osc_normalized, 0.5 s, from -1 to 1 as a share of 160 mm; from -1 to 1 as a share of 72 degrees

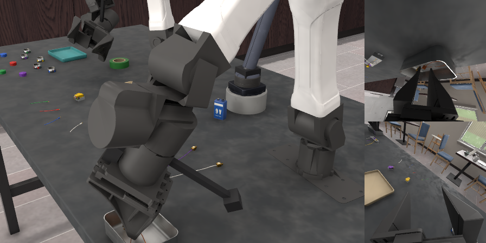R 300 -369 119, 73 60 -33, 67 -55 50, 75. L 420 321 26, 38 -35 -86, 64 77 -3, 22. Camera 575 760 417, -42 -80 -44, -88 47 -1

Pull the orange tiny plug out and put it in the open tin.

[0.000, 0.000, 0.000, 0.000, 0.000, 0.000, -1.00, -0.142, 0.138, 0.483, -0.003, -0.001, 0.000, 0.42]
